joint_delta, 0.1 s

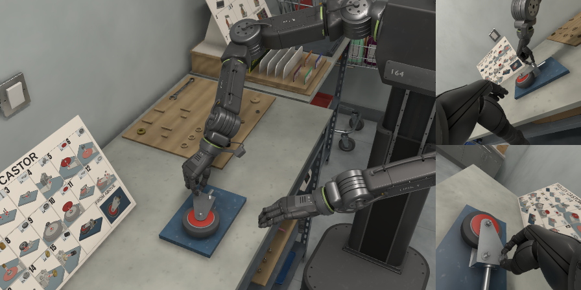R joints 56 66 -79 87 41 -45 63, 555 -429 72, 0 0 -100, 94 -35 0, 1, tips 10 29 105, 18 47 105, 6 38 59, -8 34 53, -18 33 47. L joints 75 1 -103 56 104 -18 -23, 588 -168 117, 12 -27 -96, -41 87 -29, 81, tips 13 10 103, 18 -89 104, 3 -90 105, -11 -90 102, -24 -88 86. Torso joints 835. Base. Camera 1316 101 938, -68 -41 -61, -52 85 0

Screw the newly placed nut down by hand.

R500500500500500500500499t508517493i499486493m500500500r500500500l500500500 L500500500500500500499500 B500500500
